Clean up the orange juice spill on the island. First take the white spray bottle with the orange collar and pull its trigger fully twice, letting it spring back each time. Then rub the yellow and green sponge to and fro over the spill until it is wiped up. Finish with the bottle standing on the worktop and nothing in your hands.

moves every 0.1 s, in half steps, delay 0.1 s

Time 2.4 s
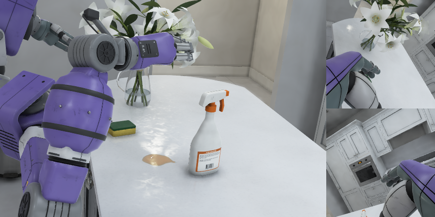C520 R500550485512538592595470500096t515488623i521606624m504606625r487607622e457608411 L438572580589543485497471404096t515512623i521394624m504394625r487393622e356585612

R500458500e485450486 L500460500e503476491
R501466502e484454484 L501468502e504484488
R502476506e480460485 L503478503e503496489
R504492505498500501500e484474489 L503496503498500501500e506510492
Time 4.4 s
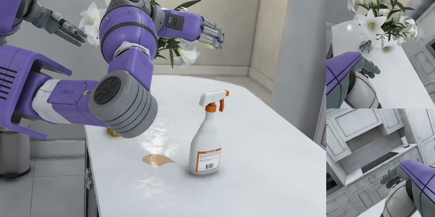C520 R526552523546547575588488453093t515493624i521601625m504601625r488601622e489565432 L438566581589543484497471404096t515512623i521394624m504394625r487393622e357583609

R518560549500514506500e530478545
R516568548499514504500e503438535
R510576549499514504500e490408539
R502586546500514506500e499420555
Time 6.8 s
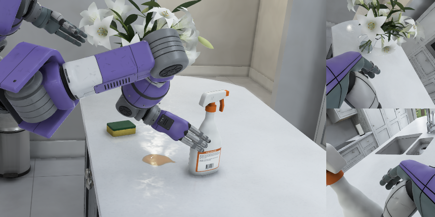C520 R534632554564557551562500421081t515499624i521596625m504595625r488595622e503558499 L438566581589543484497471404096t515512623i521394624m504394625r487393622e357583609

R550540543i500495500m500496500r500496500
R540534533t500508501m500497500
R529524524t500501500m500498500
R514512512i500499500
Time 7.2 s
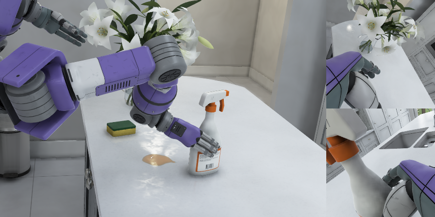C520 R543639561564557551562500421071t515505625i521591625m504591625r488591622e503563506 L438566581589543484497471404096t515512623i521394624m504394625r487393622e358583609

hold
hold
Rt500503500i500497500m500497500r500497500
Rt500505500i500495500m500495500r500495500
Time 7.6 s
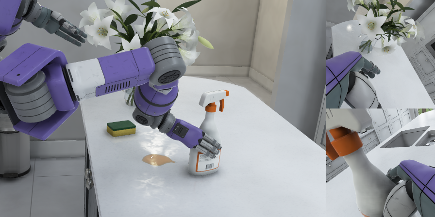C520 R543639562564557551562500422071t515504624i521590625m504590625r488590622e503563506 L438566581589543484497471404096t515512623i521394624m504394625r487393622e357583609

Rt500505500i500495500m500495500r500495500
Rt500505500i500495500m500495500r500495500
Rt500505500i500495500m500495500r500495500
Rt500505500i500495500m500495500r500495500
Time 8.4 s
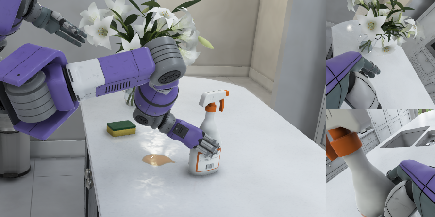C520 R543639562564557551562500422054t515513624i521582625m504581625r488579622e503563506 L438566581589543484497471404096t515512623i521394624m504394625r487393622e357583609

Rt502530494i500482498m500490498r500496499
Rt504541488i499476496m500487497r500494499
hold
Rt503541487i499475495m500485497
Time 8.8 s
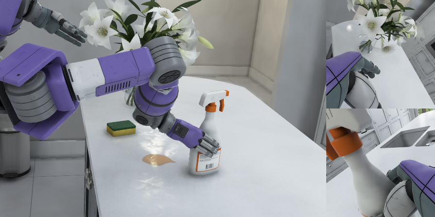C520 R543639562564557551562500422050t515516624i521580625m504580625r487579622e503563506 L438566581589543484497471404096t515512623i521394624m504394625r487393622e357583609

Rr501493499
hold
R500500500
R500496500 L501502502
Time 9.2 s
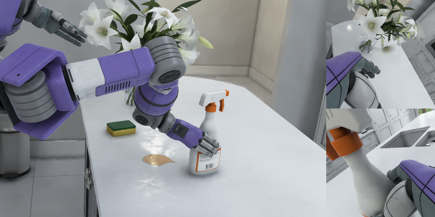C520 R543639562564557551562500422050t515516624i521580625m504580625r488579622e503563506 L438566581589543484497471404096t515512623i521394624m504394625r487393622e357583609

R500480500e508500479 L505512503496504501500e488510502
R494460500501500502500e510496465 L509522503490510501500e477518501
R467450494497500509500e503476465 L514536504485518501500
R430452487492500520500e497464472 L518552505482522502500
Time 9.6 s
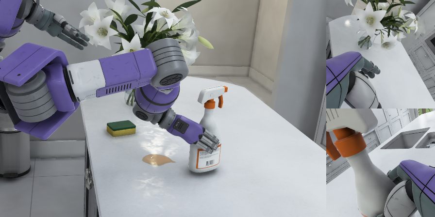C520 R541634561562560550562501422050t514515624i520580625m503580626r488579622e504562501 L440570581587542475491465407096t515512623i521394624m504394625r487393622e354588609

R405466487488500527500e493468485 L521558508477524501500
R396480486485502532500 L524560509475526502500
R393492482484502535500 L526564508475528502500
R394490484483500533500 L525564506478526503500
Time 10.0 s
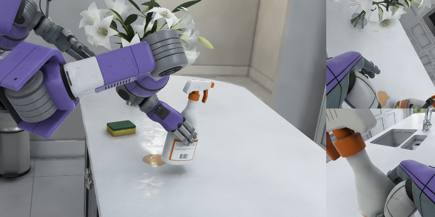C520 R519630558547577543561507421050t514515624i520580625m503580626r488579622e502556499 L446583582579537452474449418096t515512623i521394624m504394625r487393622e349602607

R393492482483500533500 L525564506478526503500
R391492483484502535500 L527564506477526501500
R389494484484502535500t505541486r500494499e491490518 L528564508475528502500
R389492484484502535500e492494520 L528564508475528502500
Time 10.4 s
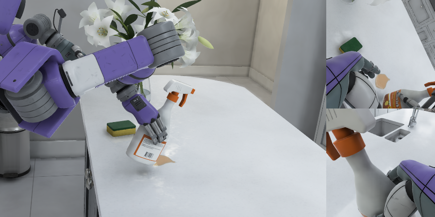C520 R496630554528590533558512419050t515515624i520580625m503580626r488579622e500552503 L451596583567529432461436434096t515512623i521394624m504394625r487393622e349613604

R391494483484502535500 L527564506475526502500
R393494482484500535500 L527564504478526503500
R393494482484500535500 L528564503478526503500
R393494482485502537500 L531562498478524503500
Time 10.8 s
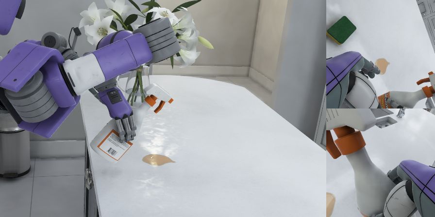C520 R473630550505597523554516417049t516516624i520580626m503580626r487578622e497551508 L456609583551516416451425455096t515512623i521394624m504394625r487393622e354620600

R398494485484502535500e489508531 L534550474484520501500
R405496485485500532500e493514530 L536536450490512501500
R422496488488500527500e498524526 L531522446494506502500
R446496490492502520500e504532518 L522508459
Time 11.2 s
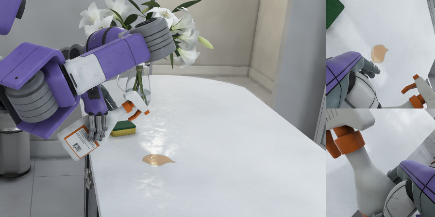C520 R453629546485598513550519415049t517516624i520581626m503580626r487578622e495553515 L463617575542509410447421468096t515512623i521394624m504394625r487393622e362625596

R473498494t501540487i500474494r500494499e507528508 L510504478
Re503516503
hold
hold
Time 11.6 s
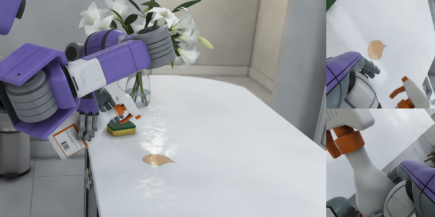C520 R449630546481597511548519415049t517516624i520580626m503580626r487578622e496557516 L464618572542509410448421468096t515512623i521394624m504394625r487393622e363626595

L500498500
hold
R498496501t499540486
hold
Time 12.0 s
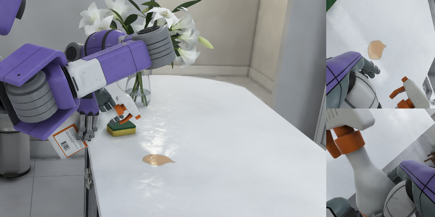C520 R449630546480597511548520415049t517516624i520580626m503580626r487578622e496557516 L464617572542509410448421468096t515512623i521394624m504394625r487393622e363626595

R497496499
hold
hold
hold
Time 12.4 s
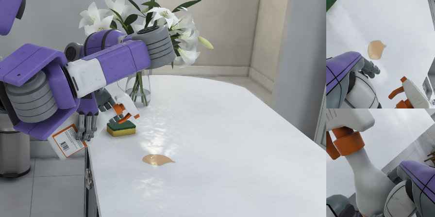C520 R449630546480597511548520415050t515515624i520580625m503580626r487578622e496557516 L464617572542509410448421468096t515512623i521394624m504394625r487393622e363626595

L504496486501502497500
L510494472
L513494458502504499500
L515494451502504499500
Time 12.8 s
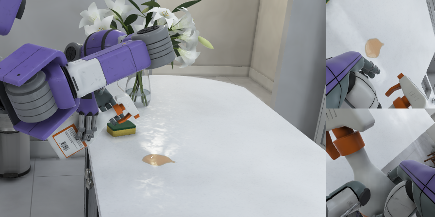C520 R449630546480597511548520415050t515515624i520580625m503580626r487578622e496557516 L466617567541509409446422468096t515512623i521394624m504394625r487393622e365626595

L517496450
L519502454t500498501i500502501m500503500r500503500
L517504461t500492501i500508501m500508500r500508500
L513504470t500489501i500511501m500512500r500512500
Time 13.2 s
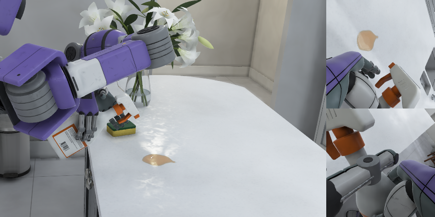C520 R449630546480597511548520415050t515515624i520580625m503580626r487578622e496557516 L470617558540509409446422468096t515509624i521398625m504397625r488397622e369627593

L507502483t500487500i500513500m500512500r500512500
Lt500488500i500511500m500512500r500512500
L499500498t500497500i500501500m500500501r500505500
Lt500490501i500504501m500499500r500501500
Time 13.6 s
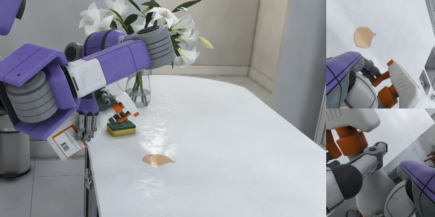C520 R449630546481597511548520415050t515515624i520580625m503580626r487578622e496557516 L471617555540509409446422468070t515495624i521410625m504410626r488411622e370628592

Lt501478500i499510501m500503500
Lt502464495i499520500m500510499
Lt502469494i499519499m500509499
R500496500 Lt503466489i500530495m500515498r500503500
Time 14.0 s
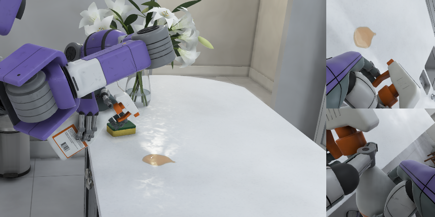C520 R449630546481597512548520415050t515515624i521580625m503580626r487578621e496557516 L471617555540509409446422468049t516478625i520413626m504417625r488410622e370628592

Lt503469488i501533493m500515497r500508500
Lt502469488i501533493m500513498r500513500
Lt502466487i500533493m500509499r500514500
Li500531493m500506499r500510500
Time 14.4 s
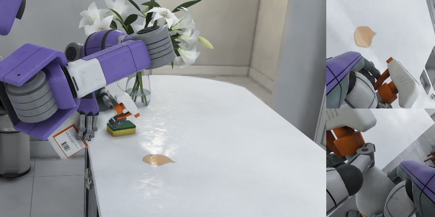C520 R449630546481597511548519415050t515515624i521580625m504580626r487578621e496557516 L471617555540509409446422469039t516478624i520418625m504429624r488423622e370628592

Lt501473491i500523496m500504499r500503500
Lt500490498i500508500m500501500r500497500
Lt501500500i500499500m500499500r500493500
Rt499541487i500475495m501485496r501494499 Lt500501500i500498500m500498500r500494500
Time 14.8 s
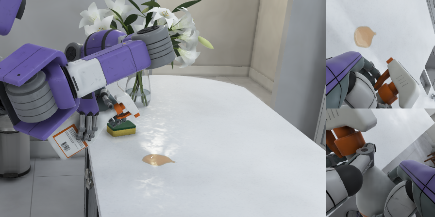C520 R449630546481597511548519415050t515515624i521580625m504580626r487578621e496557516 L471617555540509409446422468045t516481624i520417626m503427624r488424622e370628592

Lt501499499i500499499m501499499r500495500
Lt501497499i500499500m501501499r500496500
Lt501501499i500496500m501498499r500494500
Lt501508500i500489500m501491500r500490500
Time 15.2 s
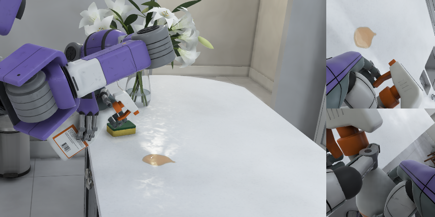C520 R449630546481597511548519414050t515515624i521580626m504580626r488578622e496557516 L471617555540510409446422468056t515487624i520413625m503419624r487417622e370628592

Lt501515500i501485499m501484500r500486500
Lt500521500i501485499m501478500r500484500
Lt499513500i500492499m500485500
Rt503541487r500494499 Lt499504500i500499500m500496500r500497500
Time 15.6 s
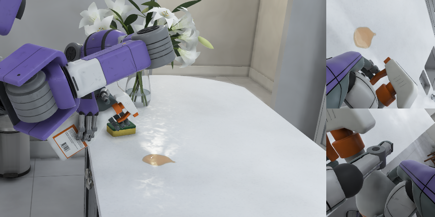C520 R449630546481597511548520415050t513515624i522579626m504580626r488579622e496557516 L471617555540509409446422468096t515507624i521395624m504398625r487399622e370628592

Lt500499500i500503501
Li500503501m500503501
Li500504501
hold
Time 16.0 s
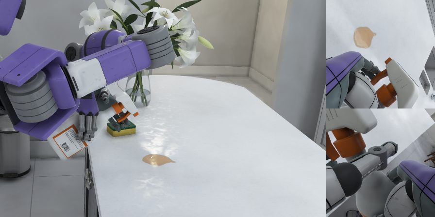C520 R449630546480597511548520415050t514515624i522580626m504580626r488579622e496557516 L471617555540509409446422468092t515506624i521399625m504400625r487400622e370628592

hold
Lt500495500i500504500m500505500r500504500
hold
Lt500495500m500504500r500504500
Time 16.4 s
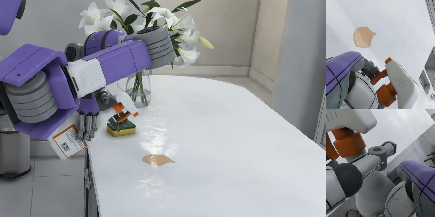C520 R449630546480597511548520415050t514515624i522580626m504580626r488579622e496557516 L471617555540509409446422468083t515502624i521404626m504404625r487403622e370628592

Rt504541487 Lt500495500i500503500m500505500r500504500
Lt500495500i500503500r500504500
Lt500495500i500503500m500505500r500504500
Lt500495500i500503500m500505500r500504500
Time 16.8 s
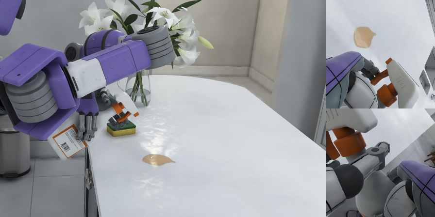C520 R449630546480597511548520415050t515515624i522580626m504580626r488579621e496557516 L471617555540509409446422468073t515497624i521407626m504409625r488408622e370628592

Lt500495500i500503500m500505500r500504500
Lt500496500i500503500m500505500r500504500
Lt500496500i500498500m500505500r500504500
Lt500496500m500505500r500504500
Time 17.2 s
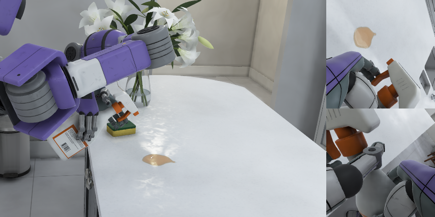C520 R449630546481597511548520415050t515515624i522580626m504580626r488579621e496557516 L471617555540509409446422468064t515491624i521409626m505415626r488413622e370628592

Lt500496500m499500500r500505500
Lt500496500i500498500r500505500
Lt500496500r500505500
Lt500496500r500505500
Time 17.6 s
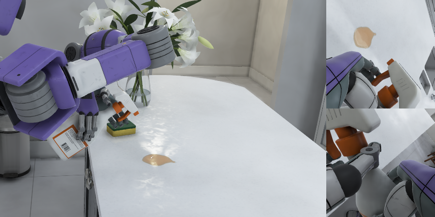C520 R449630546481597511548520415050t515515624i522580626m504580626r488578621e496557516 L471617555540509409446422468062t515487624i521406626m504414626r488419622e370628592

Li500499500r500505500
Lt500497500r500505500
Lt500494499i500503500m501503499r500492500
Lt501479496i500513501m501508499
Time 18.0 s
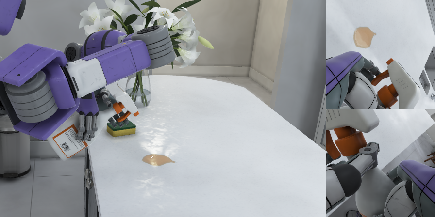C520 R449630546481597511548520415050t515515624i522580626m504580626r488578621e496557516 L471617555540509409446422468060t515484624i521406626m504413626r488422622e370628592

Lt503465490i499521500m501513498
Lt504464488i499521499m500515497
Lt503466488i500524498m500515497r500501500
Lt502469488i501527496m500513497r500507500
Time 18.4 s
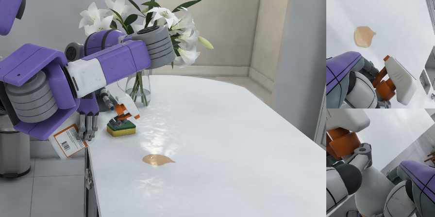C520 R449630546481597511548519415050t516515624i522580626m505579626r488578621e496557516 L471617555540509409446422469040t516472623i519412626m504423624r488414622e370628592

Lr500508500
Lt502467486m501511498
Lt501482495i500512500m500504500r500499500
Lt500499500i500499500m500499500r500495500
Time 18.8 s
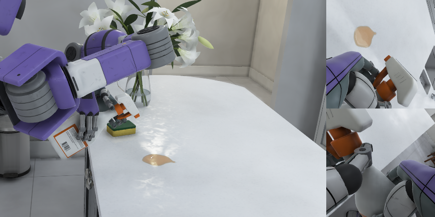C520 R449630546481597511548520415050t516515624i522579626m505579626r488578621e496557516 L471617555539509409446422469039t516474623i520414626m504425625r488422622e370628592

Lt500501500i500498500m500498500r500494500
Li500498500m500498499r500495500
Lt501497499i500499500m501501499r500496500
Lt501496499i500499500m501502499r500497500
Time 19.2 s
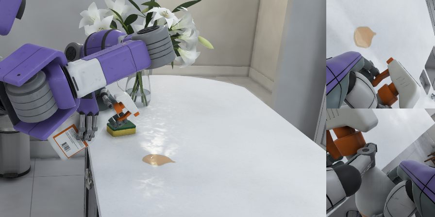C520 R449630546481597511548520415050t516515624i522580626m505579626r488578621e496557516 L471617555540509409446422469054t515482624i520410626m503417625r488415622e370628592

Lt500508500i500492500m501497500r500492500
Lt500518500i501488500m501490500r500487500
Lt500527499i501489499m501483500r500487499
Lt500518500i501493499m501486500r500490499
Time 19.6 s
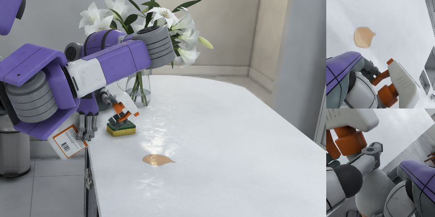C520 R449630546481597511548520415050t516515624i522580626m504579626r488578621e496557516 L471617555540509409446422468083t515499625i521397625m504406625r488402622e370628592

Lt500506500m500495500r500496500
Lm500501500r500501500
Li500501500r500503500
Lr500503500
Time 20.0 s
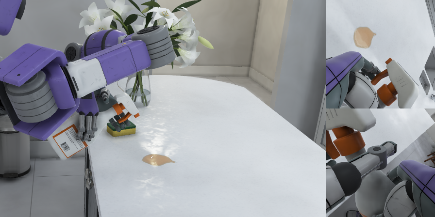C520 R449630546480597511548520415050t516515624i522580626m504579626r488578621e496557516 L471617555540509409446422468091t515505625i521397625m504401625r488400622e370628592

Li500501500m500501500
Li500499500
hold
hold
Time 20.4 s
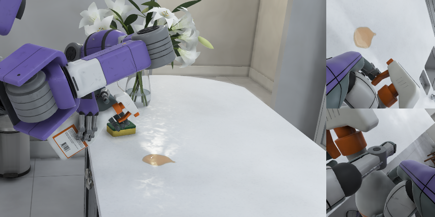C520 R449630546481597511548520415050t516515624i522580626m504579626r488578621e496557516 L471617555540509409446422468090t515505625i521400626m504402625r488401622e370628592

L495498510
L486496528i500501500
L476496554502500499500
L467496580504498501500i500499499
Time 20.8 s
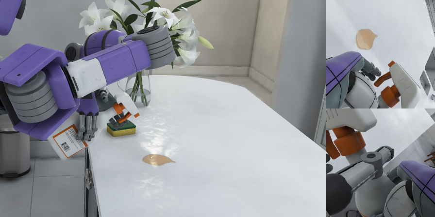C520 R449630546480597511548520415050t516515624i522580626m504579626r488578621e496557516 L468616561540510409446422468088t515505625i521403627m504402625r488401622e367627593

R509496501501498497500 L474500595510492505500
R527496504504498492500 L493506595518484511500
R551494507506500485500 L508510590523480513500e495456525
R575494509510500478500 L516512581526476515500
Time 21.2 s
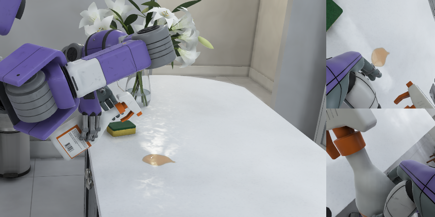C520 R454630547486598514550519415050t516515624i522580626m504579626r488578621e497557514 L466618581547522415454424455088t515505625i521403627m504402625r488401622e364620599

R590496512512500473500e514498466 L515514573528476516500
R595496513513500470500 L515516566528476516500
R599496514513500468500 L514516563528476516500
R602494515515500468500t503541486i498475494m501485495r501495500 L510514558528474516500
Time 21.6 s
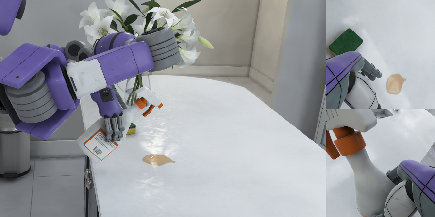C520 R475630550505597523554516417050t516515624i522580626m504579626r488578621e500556507 L470622596557544430472431434088t515505625i521403627m504402625r488401622e366613602

R602496515515500468500 L507516553528474516500
R602496515515498468500e512508471 L505514547528476516500
R599496514513498468500e512512473 L503514541528476514500
R602498515515500468500 L500516540528476514500
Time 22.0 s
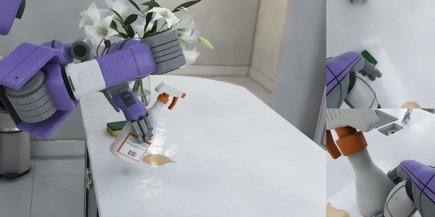C520 R497630554526591532558512419049t515515624i520580625m505579626r488578622e503558501 L471626608562563452493444418088t515505625i521403627m504402625r488401622e369608603

R599498514515500468500 L499518534526476517500
R600494516515500468500 L495514531528476516500
R602496515515500468500 L494516525528476516500
R602498515515500468500e510522486 L492518520528476514500
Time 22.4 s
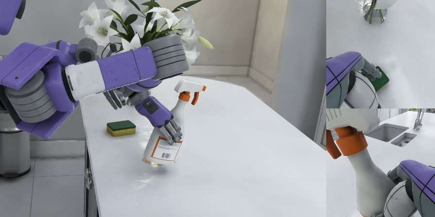C520 R519630557545579541560507420049t515515624i520580625m505579626r488578622e504560497 L470630615560577477514462409088t515505625i521403627m504402625r488401622e372605603

R602498515515498468500e509522489 L489516516528476514500
R598498516515498470500 L485518513526476517500
R580508514513500475500 L484518508526476517500
R555524507508500480500 L482518504528476516500
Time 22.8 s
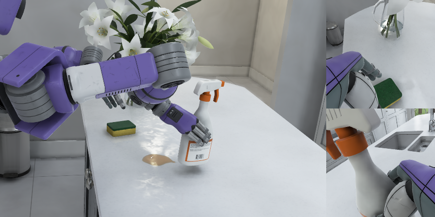C520 R540631561560564548561502421049t515515624i520579625m505579626r488578622e505564496 L467634619552585503533482407088t515505625i521403627m504402625r488401622e377604601

R529536505 L481520500526476515500
R509536503503500495500 L478518497526478515500e526498489
R501522502 L480516496521482514500
R497510499 L484512497516486510500
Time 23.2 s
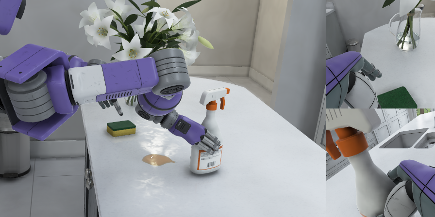C520 R544639562563560549561501421049t514515624i520579625m505579626r488578622e506569500 L463638620541587526548504412088t515505625i521403627m504402625r488401622e382604599

L491508497510490505500
hold
hold
hold
